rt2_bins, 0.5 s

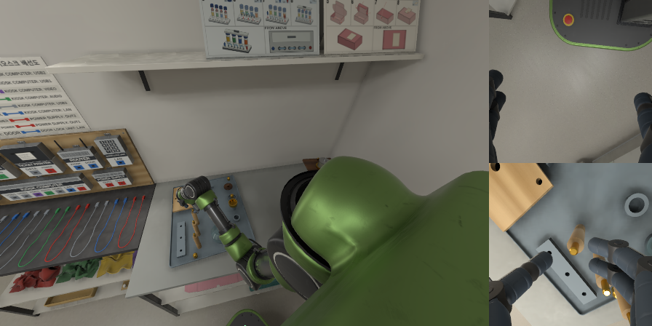R 601 -223 923, 16 -6 -99, -89 -44 -12, 36, tips 0 -27 146, 12 26 147, -12 26 147. L 74 221 742, 12 0 -99, -99 0 -12, 126, tips 0 75 145, 12 -74 147, -12 -74 147. Base. Head -47 41. Camera 89 -62 1616, 52 -55 -65, -73 -68 0

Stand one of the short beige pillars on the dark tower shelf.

0 128 128 87 128 128 128 183 128 128 128 128 128 128 128 128 128 128 128 128 128 128 128 0 128 128 128 128 128 128 128 128 128 128 128 128 128 128
